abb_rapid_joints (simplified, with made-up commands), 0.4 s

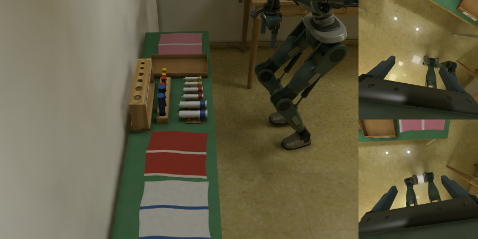R joints 116 22 -96 97 -66 91 -106, 415 -41 313, 0 0 -100, 0 -100 0, 110. L joints -20 120 26 108 118 -85 28, 394 367 301, 0 0 -100, 0 -100 0, 110. Torso joints 346. Base. Camera 974 1712 1195, -9 -71 -69, -99 17 -4
T_ROB_R: MoveAbsJ [116.1,21.7,-96.2,97.3,-65.6,90.7,-105.6], v10, fine, tool0;
T_ROB_R: g_MoveTo 110.0;
T_ROB_L: MoveAbsJ [-19.9,119.7,26.3,107.6,117.5,-85.0,28.3], v10, fine, tool0;
T_ROB_L: g_MoveTo 110.0;
Set_torso [345.6];
Set_base [0.0,0.0,0.0];

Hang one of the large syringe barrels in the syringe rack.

T_ROB_R: MoveAbsJ [116.1,21.8,-96.2,97.3,-65.6,90.7,-105.5], v80, fine, tool0;
T_ROB_L: MoveAbsJ [-19.9,119.7,26.4,107.7,117.6,-85.1,28.4], v80, fine, tool0;
Set_base [12.8,25.6,-0.4];
